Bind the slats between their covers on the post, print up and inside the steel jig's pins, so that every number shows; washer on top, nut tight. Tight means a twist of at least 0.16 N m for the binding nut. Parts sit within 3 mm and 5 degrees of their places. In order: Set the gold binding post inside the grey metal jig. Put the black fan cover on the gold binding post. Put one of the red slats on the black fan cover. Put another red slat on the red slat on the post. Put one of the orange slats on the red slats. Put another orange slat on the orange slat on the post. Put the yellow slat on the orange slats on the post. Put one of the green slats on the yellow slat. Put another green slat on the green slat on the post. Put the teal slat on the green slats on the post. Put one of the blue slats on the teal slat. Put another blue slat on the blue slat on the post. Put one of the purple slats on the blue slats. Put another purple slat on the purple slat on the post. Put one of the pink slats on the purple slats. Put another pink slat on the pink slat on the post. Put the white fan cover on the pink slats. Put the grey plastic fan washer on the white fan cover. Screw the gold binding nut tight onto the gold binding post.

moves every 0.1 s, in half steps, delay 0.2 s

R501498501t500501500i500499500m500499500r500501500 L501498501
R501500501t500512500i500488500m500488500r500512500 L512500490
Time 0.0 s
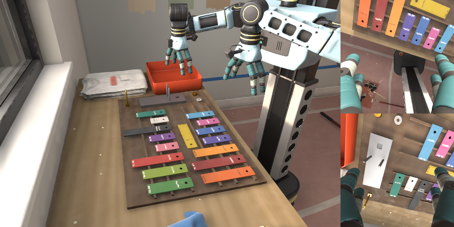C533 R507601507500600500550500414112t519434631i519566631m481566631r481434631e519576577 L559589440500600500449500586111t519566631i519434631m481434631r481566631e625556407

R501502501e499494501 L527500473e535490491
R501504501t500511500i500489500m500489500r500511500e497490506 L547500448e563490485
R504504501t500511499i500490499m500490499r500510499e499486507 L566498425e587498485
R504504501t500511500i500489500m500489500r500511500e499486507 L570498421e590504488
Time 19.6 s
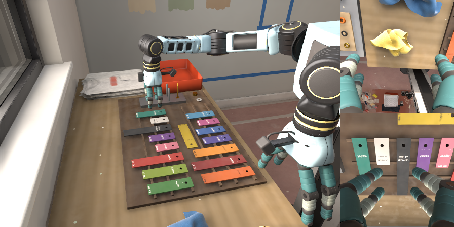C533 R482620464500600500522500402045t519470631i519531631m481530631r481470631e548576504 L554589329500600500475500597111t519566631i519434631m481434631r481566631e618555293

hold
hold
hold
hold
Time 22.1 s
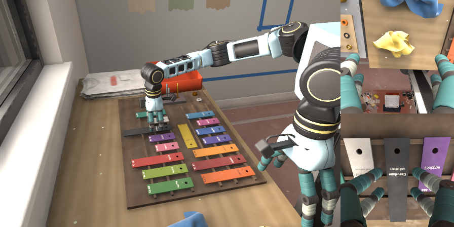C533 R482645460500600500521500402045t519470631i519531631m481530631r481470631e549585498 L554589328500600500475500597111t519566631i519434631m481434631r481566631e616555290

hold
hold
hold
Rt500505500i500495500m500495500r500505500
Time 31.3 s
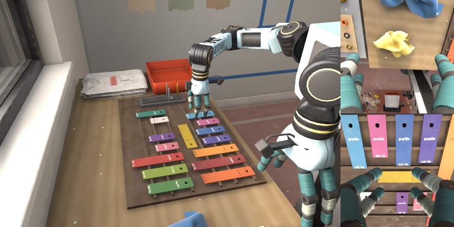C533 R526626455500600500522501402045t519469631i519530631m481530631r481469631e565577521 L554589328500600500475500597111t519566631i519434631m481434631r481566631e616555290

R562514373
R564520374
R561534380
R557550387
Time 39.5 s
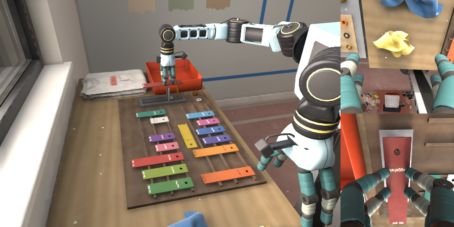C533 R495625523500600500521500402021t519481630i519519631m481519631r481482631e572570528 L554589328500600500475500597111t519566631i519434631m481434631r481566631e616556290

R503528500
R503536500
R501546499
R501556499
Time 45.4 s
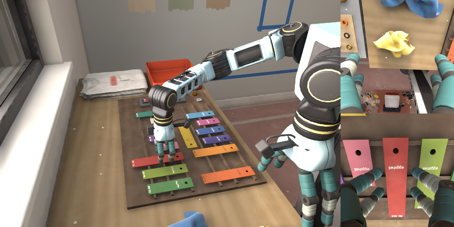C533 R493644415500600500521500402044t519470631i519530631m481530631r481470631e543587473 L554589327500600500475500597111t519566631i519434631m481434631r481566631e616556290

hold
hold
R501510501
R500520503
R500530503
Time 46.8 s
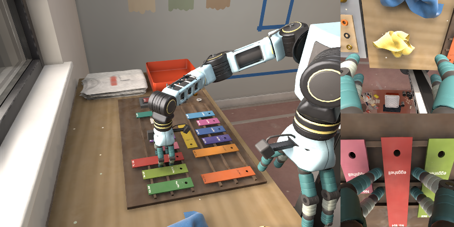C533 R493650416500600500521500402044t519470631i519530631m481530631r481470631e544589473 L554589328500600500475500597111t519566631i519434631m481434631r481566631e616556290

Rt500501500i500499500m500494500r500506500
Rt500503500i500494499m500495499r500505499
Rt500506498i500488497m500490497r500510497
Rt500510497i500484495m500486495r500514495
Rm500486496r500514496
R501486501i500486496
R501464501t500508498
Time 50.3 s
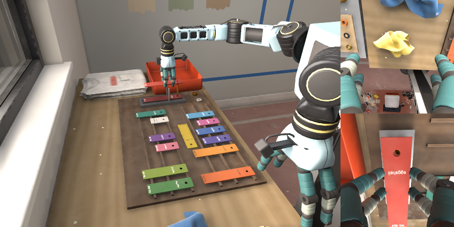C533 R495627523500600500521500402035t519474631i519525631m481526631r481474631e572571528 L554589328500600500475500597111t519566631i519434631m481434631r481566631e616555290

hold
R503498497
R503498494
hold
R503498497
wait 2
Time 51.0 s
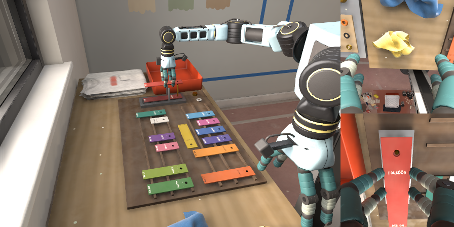C533 R495627523500600500521500402035t519474631i519525631m481526631r481474631e572571528 L554589328500600500475500597111t519566631i519434631m481434631r481566631e616555290

R501500499
R500504497
R500512497
R501520499e494500497
R503526500
R501530501
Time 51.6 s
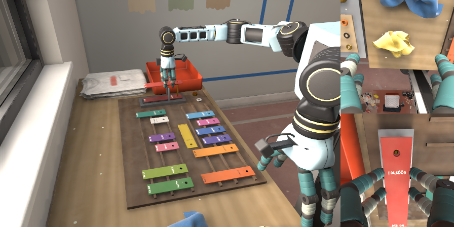C533 R495628523500600500521500402035t519474631i519525631m481526631r481474631e572571527 L554589328500600500475500597111t519566631i519434631m481434631r481566631e616555290

R503538500
R501548499
R503558500
R503562500
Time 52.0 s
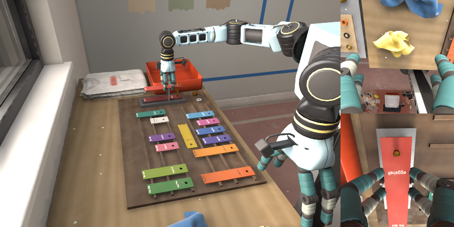C533 R495633523500600500521500402035t519474631i519525631m481525631r481474631e572571527 L554589328500600500475500597111t519566631i519434631m481434631r481566631e616556290

R504554498
R504542498
R501524499
hold
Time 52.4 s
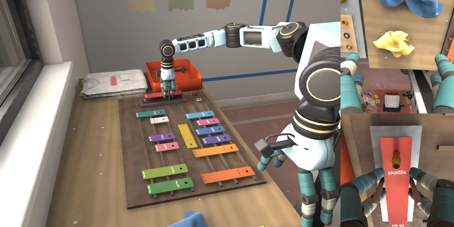C533 R495642523500600500521500402035t519474631i519525631m481525631r481474631e571574526 L554589328500600500475500597111t519566631i519434631m481434631r481566631e616556290

R501502499
hold
hold
Rt500504499i500493498m500493498r500507498
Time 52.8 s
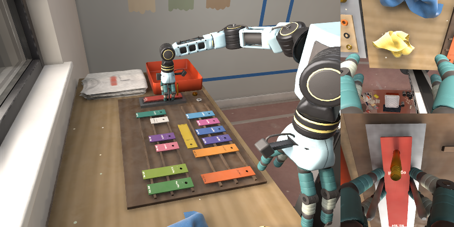C533 R495646523500600500521500402035t519474631i519525631m481525631r481474631e570575526 L554589328500600500475500597111t519566631i519434631m481434631r481566631e616556290

Rt500499500i500499500m500499500r500499500
Rt500498500i500502500m500502500r500498500
Rt500497500i500504500m500504500r500497500
hold
Rt500498500r500498500
Rt500499500i500502500m500502500
hold
R503484500
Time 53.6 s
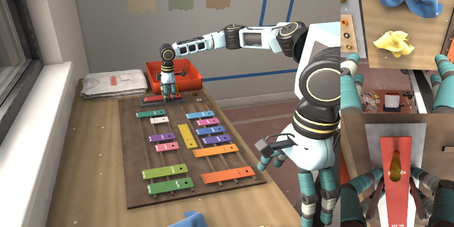C533 R495646523500600500521500402043t519470631i519529631m481530631r481470631e570575526 L554589328500600500475500597111t519566631i519434631m481434631r481566631e616556290

R503462500
R501428499
R501394499
R511382483
R523388454
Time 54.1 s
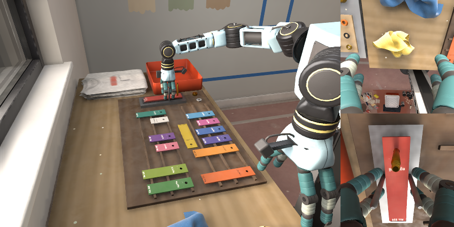C533 R495641523500600500521500402044t519470631i519530631m481530631r481470631e571574526 L554589328500600500475500597111t519566631i519434631m481434631r481566631e616556290

R538416421
R549452393
R557482376
R562500367
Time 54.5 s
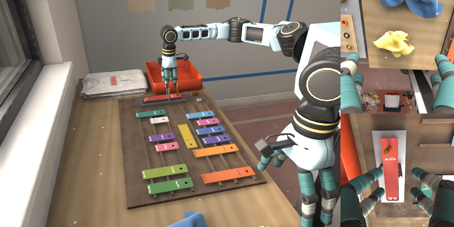C533 R498624517499600500521500402044t519470631i519530631m481530631r481470631e574569529 L554589328500600500475500597111t519566631i519434631m481434631r481566631e616556290

R562508364
R565512364
R565512364e480516487
R563512363e468518479
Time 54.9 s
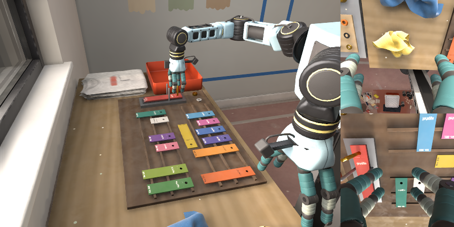C533 R506622497499600501521501402044t519470631i519530631m481530631r481470631e576568530 L554589328500600500475500597111t519566631i519434631m481434631r481566631e616556290

R562510364
R563510363
R563510363
R562510364
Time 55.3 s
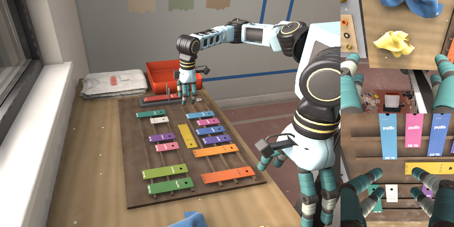C533 R516624475499600501521501402044t519470631i519530631m481530631r481470631e572571527 L554589328500600500475500597111t519566631i519434631m481434631r481566631e616555290

R562512364
R562510367
R562510367
R562510367e439540401
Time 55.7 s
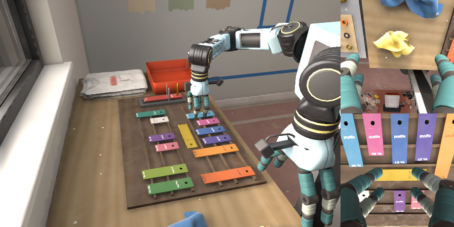C533 R526626453500600500521501402044t519470631i519530631m481530631r481470631e563578519 L554589328500600500475500597111t519566631i519434631m481434631r481566631e616555290

R562510367e443536393
R562510367
R562516367499498499500
R561522369e464520377
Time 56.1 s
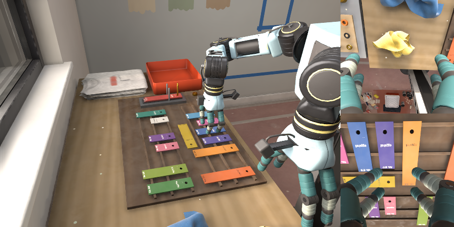C533 R535628431500600501521501402044t519470631i519530631m481530631r481470631e552585504 L554589328500600500475500597111t519566631i519434631m481434631r481566631e616555290

R557538376e472512382
R553558386e486516394
R543570412
R529572445
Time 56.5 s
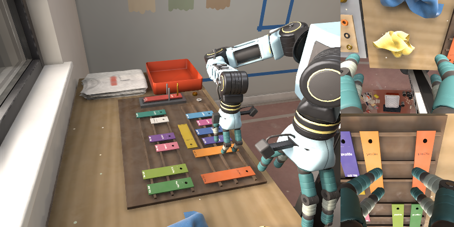C533 R545631409500600501522501402044t519470631i519530631m481530631r481470631e546589484 L554589328500600500475500597111t519566631i519434631m481434631r481566631e616555290

R516556474
R507534493
hold
R500504503499500501500
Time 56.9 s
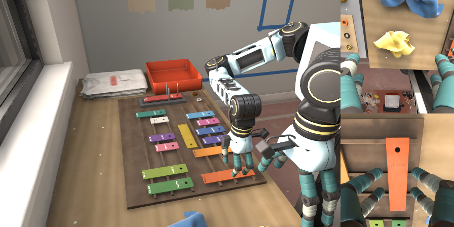C533 R550641397500600501522501402044t519470631i519530631m481530631r481470631e546593473 L554589327500600500475500597111t519566631i519434631m481434631r481566631e616555290

hold
hold
hold
hold
R502500504
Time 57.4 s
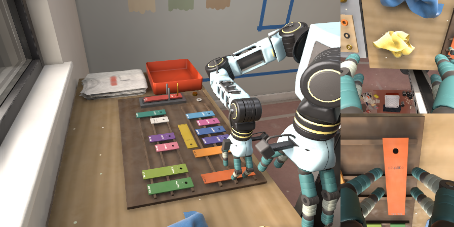C533 R550644396500600500522500402044t519470631i519530631m481530631r481470631e546593473 L554589327500600500475500597111t519566631i519434631m481434631r481566631e616555290

R500500506
hold
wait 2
R500510503
R500522503
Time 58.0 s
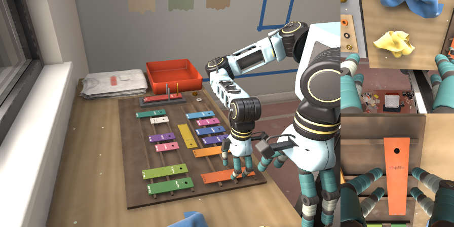C533 R550644397500600500522500402044t519470631i519530631m481530631r481470631e546593473 L554589327500600500475500597111t519566631i519434631m481434631r481566631e616555290

R500530503
R500528503
R500518503
hold
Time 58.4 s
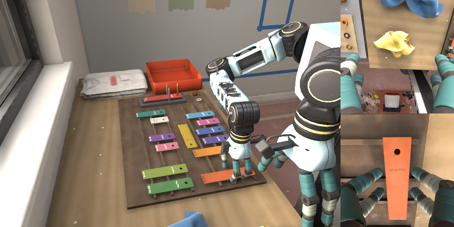C533 R550648397500600500522500402044t519470631i519530631m481530631r481470631e547594473 L554589327500600500475500597111t519566631i519434631m481434631r481566631e616555290

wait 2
R503500503
hold
Rt500504500i500495500m500495500r500505500
hold
Rt500504500i500495500m500495500r500505500
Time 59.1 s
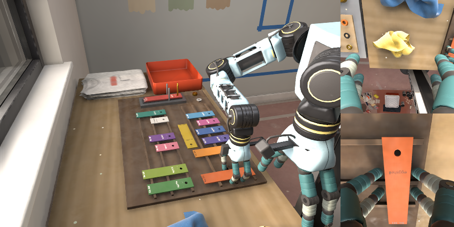C533 R550650397500600500522500402044t519470631i519530631m481530631r481470631e547595474 L554589327500600500475500597111t519566631i519434631m481434631r481566631e616555290

Rt500504500i500498500m500499500r500502500
Rt500502500i500495499m500496499r500505499
Rt500505499i500490498m500490498r500510498
Rt500508498i500485496m500485496r500514496
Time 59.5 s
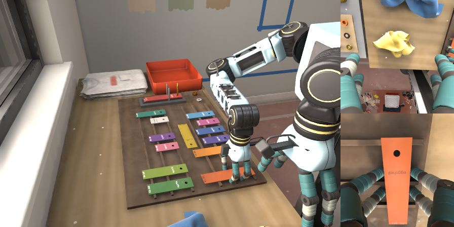C533 R550650397500600500522500402037t519473631i519527631m481527631r481473631e547595474 L554589327500600500475500597111t519566631i519434631m481434631r481566631e616555290

hold
R501486501i500487496m500487496
R501462501
R499428507
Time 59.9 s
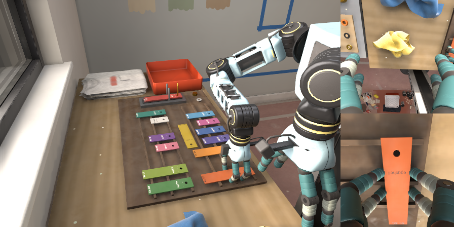C533 R550650397500600500522500402035t519474631i519526631m481526631r481475631e547595474 L554589327500600500475500597111t519566631i519434631m481434631r481566631e616555290

R494396516m500488497
R483384539e480450528
R470390568e478428559
R460412597e490430591
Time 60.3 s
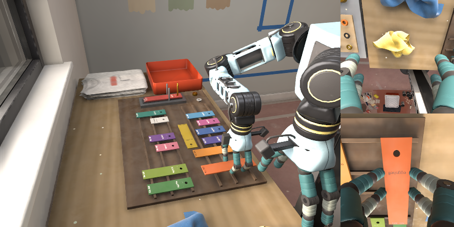C533 R549638398500600500522500402035t519474631i519525631m481526631r481474631e546592474 L554589327500600500475500597111t519566631i519434631m481434631r481566631e616555290

R450438620
R446464633
R444482638
R442492640
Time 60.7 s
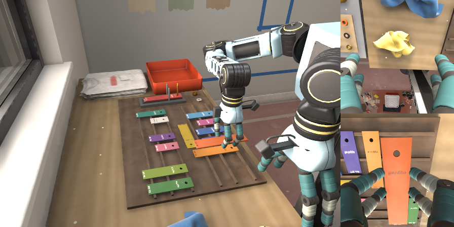C533 R543624413499600499522499402035t519474631i519525631m481526631r481475631e544582487 L554589327500600500475500597111t519566631i519434631m481434631r481566631e616556290

R441496638
R442498640
R441500641
R441500641
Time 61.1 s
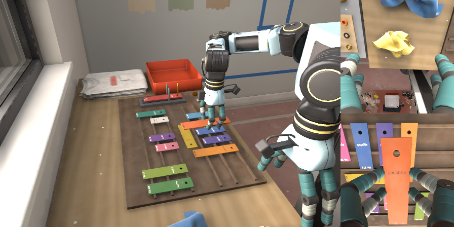C533 R533623435500600499522499402035t519474631i519525631m481526631r481475631e552578507 L554589328500600500475500597111t519566631i519434631m481434631r481566631e616556290

R442500640
R441498638
R442498637
R442498637
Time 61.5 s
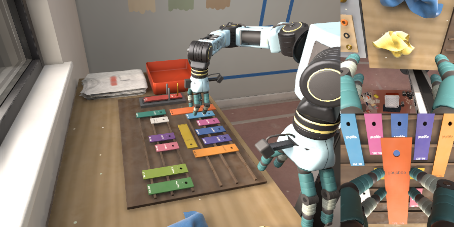C533 R523623458500600499522499402035t519474631i519525631m481526631r481475631e564573521 L554589328500600500475500597111t519566631i519434631m481434631r481566631e616556290

R442498637
R444498638
R444498638
R442498637
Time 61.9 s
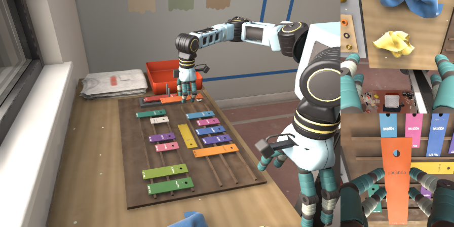C533 R513623481500600499522499402035t519474631i519525631m481526631r481475631e573568528 L554589328500600500475500597111t519566631i519434631m481434631r481566631e616556290

R442498637
R442500637
R444504635
R451512615
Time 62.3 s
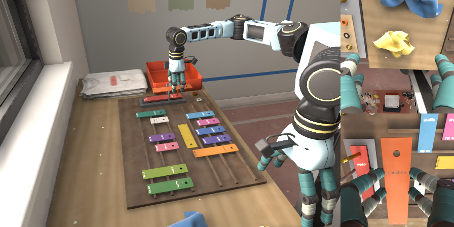C533 R504623503501600499522499402035t519474631i519525631m481526631r481475631e576567530 L554589328500600500475500597111t519566631i519434631m481434631r481566631e616556290

R465526582
R479528549
R491520522
hold
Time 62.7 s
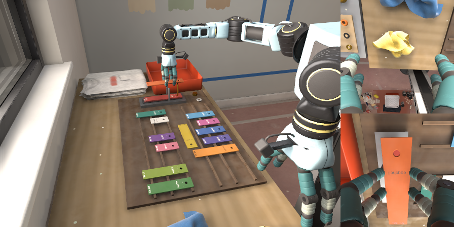C533 R496625521501600499522499402035t519474631i519525631m481526631r481474631e573568528 L554589328500600500475500597111t519566631i519434631m481434631r481566631e616555290

hold
hold
hold
hold
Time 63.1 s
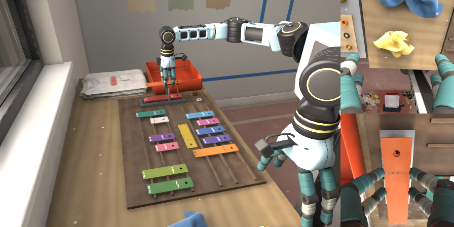C533 R495627523500600500522500402035t519474631i519525631m481526631r481475631e572569528 L554589328500600500475500597111t519566631i519434631m481434631r481566631e616555290

R503498497
R504498496
hold
R503498497
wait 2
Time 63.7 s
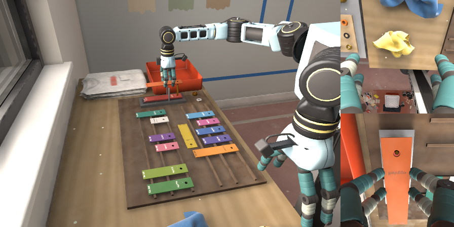C533 R495627523500600500522500402035t519474631i519525631m481526631r481475631e572569528 L554589328500600500475500597111t519566631i519434631m481434631r481566631e616555290

R501500499500502500500
R501504499
R503514500
R503524500
R503534500
R501542499
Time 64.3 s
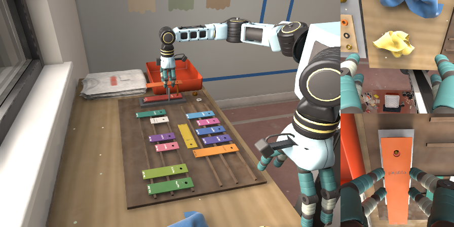C533 R495628523500600500521500402035t519474631i519525631m481526631r481475631e572569528 L554589328500600500475500597111t519566631i519434631m481434631r481566631e616555290

R501556499
R501566499
R504564498e493510493
R504554498
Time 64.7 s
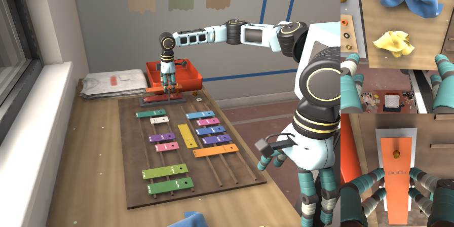C533 R495635523500600500521500402035t519474631i519525631m481526631r481474631e571571527 L554589328500600500475500597111t519566631i519434631m481434631r481566631e616555290

R504532498
hold
R501504499
R501500499
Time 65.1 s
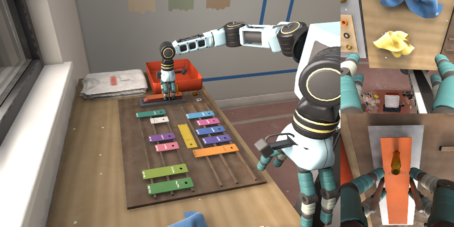C533 R495645523500600500521500402035t519474631i519525631m481526631r481474631e570573526 L554589328500600500475500597111t519566631i519434631m481434631r481566631e616555290

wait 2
Rt500504499i500494499m500494499r500507499
Rt500499500i500499500m500499500r500499500
Rt500498500i500502500m500502500r500498500
Rt500497500i500504500m500504500r500497500
hold
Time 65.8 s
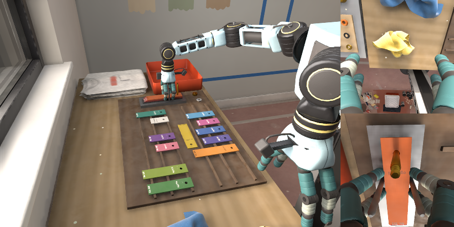C533 R495645523500600500521500402036t519473631i519526631m481526631r481473631e570573526 L554589328500600500475500597111t519566631i519434631m481434631r481566631e616555290

hold
Rr500498500
Rt500499500i500501500
R503486500i500501500m500501500
R503464500
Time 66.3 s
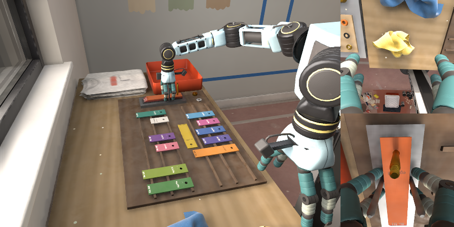C533 R495645523500600500521500402043t519470631i519529631m481530631r481470631e570573526 L554589328500600500475500597111t519566631i519434631m481434631r481566631e616555290

R503432500
R501400499
R509388484
R524392457
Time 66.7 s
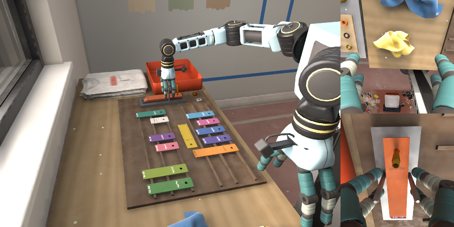C533 R495639523500600500521500402044t519470631i519530631m481530631r481470631e571572527 L554589328500600500475500597111t519566631i519434631m481434631r481566631e616555290

R541420426
R554454400
R560484384
R564502377
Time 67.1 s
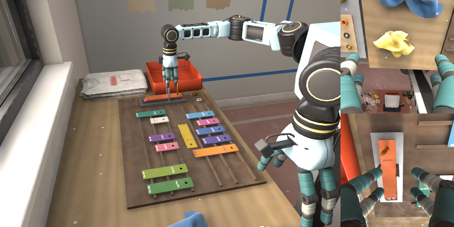C533 R499623516499600500521501402044t519470631i519530631m481530631r481470631e574567529 L554589328500600500475500597111t519566631i519434631m481434631r481566631e616555290

R567510374
R568514372
R568514372
R568514372
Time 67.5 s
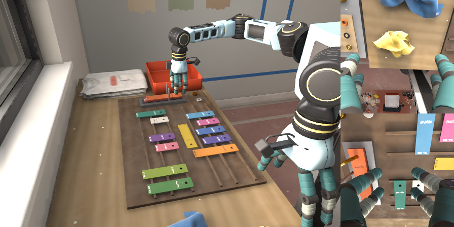C533 R508623496499600501521501402044t519470631i519530631m481530631r481470631e577566531 L554589328500600500475500597111t519566631i519434631m481434631r481566631e616555290

R567514371
R567514374
R567514374e453524468
R568514372
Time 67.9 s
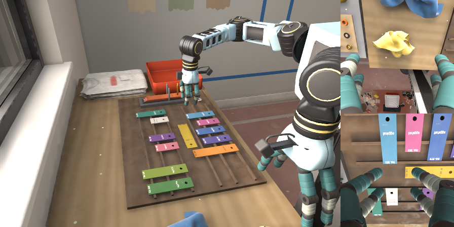C533 R519625475499600501521501402044t519470631i519530631m481530631r481470631e574568529 L554589328500600500475500597111t519566631i519434631m481434631r481566631e616555290

R567512374
R567514374
R565520375
R564528377
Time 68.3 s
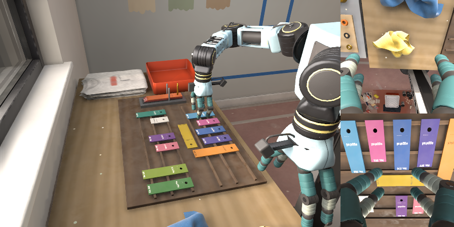C533 R529628455500600501521501402044t519470631i519530631m481530631r481470631e566573523 L554589328500600500475500597111t519566631i519434631m481434631r481566631e616556290

R560542384
R554560397
R543570420
R530570449
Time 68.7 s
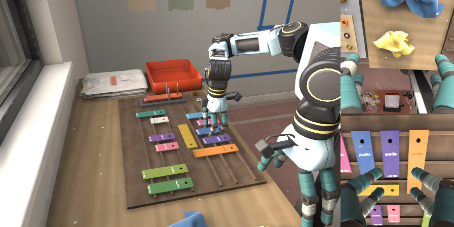C533 R539633435500600501521501402044t519470631i519530631m481530631r481470631e556581511 L554589328500600500475500597111t519566631i519434631m481434631r481566631e616556290

R517554475
hold
hold
R501504501
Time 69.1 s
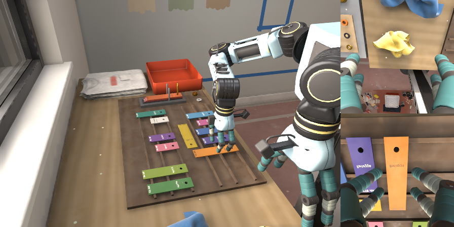C533 R543643426500600501521501402044t519470631i519530631m481530631r481470631e553588502 L554589328500600500475500597111t519566631i519434631m481434631r481566631e616556290

R501500501500498500500
R501500501
hold
R501502501
